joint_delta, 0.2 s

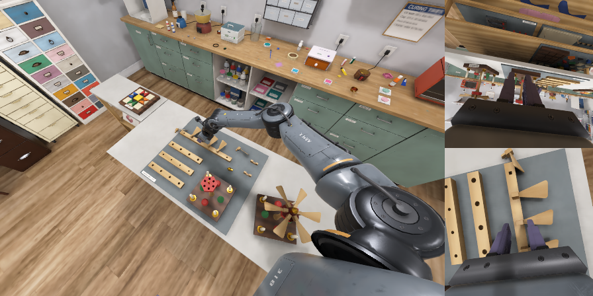R joints 71 35 -105 54 -32 -2 -81, 684 -319 87, 45 11 -89, 23 -97 -1, 36. L joints -12 91 -54 125 -5 14 27, 214 256 140, 19 -74 -64, 97 25 0, 20. Torso joints 586. Base. Camera 209 -47 863, 37 -35 -86, -69 -72 0

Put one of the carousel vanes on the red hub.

R480467497440517520490500 B500500500
